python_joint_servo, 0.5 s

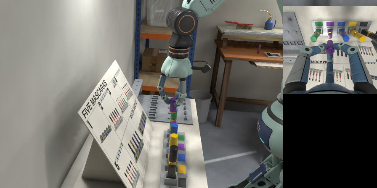R joints -21 18 108 -4 47 -38, 417 159 181, 0 -1 -100, 48 88 -1, 17, tips 0 -15 146, 15 9 146, -14 8 147. Torso joints 280. Base. Camera 430 977 559, 10 -91 -41, -99 -13 4
arm.servo_j([-0.363, 0.314, 1.892, -0.073, 0.816, -0.656])
arm.gripper.move(0.017)
arm.move_thumb(0.000, -0.015, 0.146)
arm.move_index(0.015, 0.009, 0.146)
arm.move_middle(-0.014, 0.008, 0.147)
torso.move(0.280)
base.move(0.000, 0.000, 0.000)

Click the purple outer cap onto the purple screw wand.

arm.servo_j([-0.363, 0.325, 1.924, -0.072, 0.769, -0.655])
arm.gripper.move(0.002)
arm.move_thumb(0.000, -0.006, 0.142)
arm.move_index(0.003, 0.003, 0.140)
arm.move_middle(-0.001, 0.000, 0.140)
